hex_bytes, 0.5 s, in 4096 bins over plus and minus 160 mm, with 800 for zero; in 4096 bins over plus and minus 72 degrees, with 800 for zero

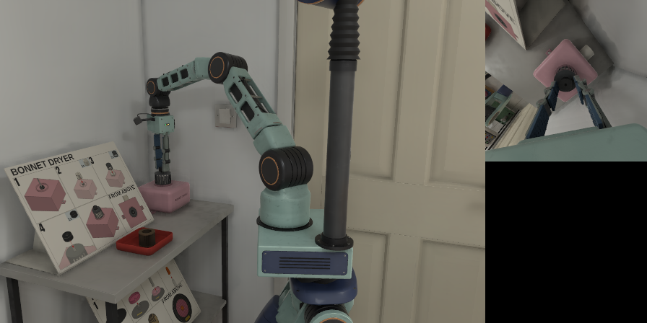R -294 366 1545, 0 100 1, -64 -1 77, 39. Base. Camera 527, 0 22 97, 100 0 0

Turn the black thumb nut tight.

8038057FE7F6809177B82800800800
